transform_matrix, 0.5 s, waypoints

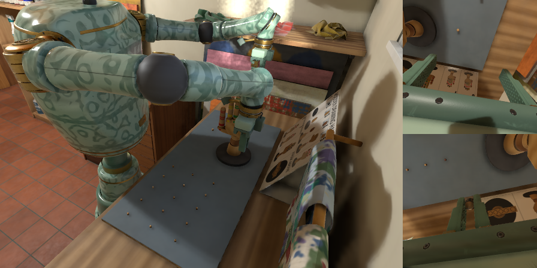R 520 -81 172, 0 0 -100, 29 96 0, 14. L 545 263 274, 0 0 -100, 29 96 0, 110. Base. Camera 483 -671 617, -14 81 -58, 98 19 4
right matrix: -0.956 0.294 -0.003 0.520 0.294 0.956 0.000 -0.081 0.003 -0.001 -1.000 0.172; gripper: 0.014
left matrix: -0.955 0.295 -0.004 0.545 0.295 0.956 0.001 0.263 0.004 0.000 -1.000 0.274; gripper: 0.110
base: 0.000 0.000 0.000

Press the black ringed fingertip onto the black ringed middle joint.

right matrix: -0.956 0.294 0.001 0.541 0.294 0.956 0.001 0.018 -0.001 0.001 -1.000 0.270; gripper: 0.001
left matrix: -0.956 0.295 -0.004 0.545 0.295 0.956 0.001 0.263 0.004 -0.001 -1.000 0.274
